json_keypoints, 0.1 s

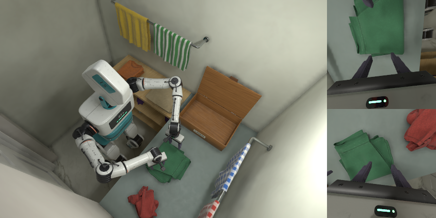R 493 -68 921, 6 3 -100, -53 -84 -6, 73. L 510 132 924, 15 -1 -99, -99 4 -15, 70. Base. Camera 677 -376 2303, -26 44 -86, 82 57 5
{"right": {"points": [485.3, -72.1, 1041.1, 517.3, -28.9, 924.2, 468.0, -107.2, 918.6]}, "left": {"points": [492.1, 132.9, 1043.1, 465.1, 134.1, 917.8, 554.4, 130.5, 931.1]}, "base": [0.0, 0.0, 0.000]}

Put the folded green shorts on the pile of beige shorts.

{"right": {"points": [480.7, -70.0, 1033.7, 494.5, -22.9, 914.8, 471.5, -112.7, 912.7]}, "left": {"points": [483.7, 131.8, 1036.5, 455.7, 133.0, 911.1, 546.6, 129.3, 924.5]}}
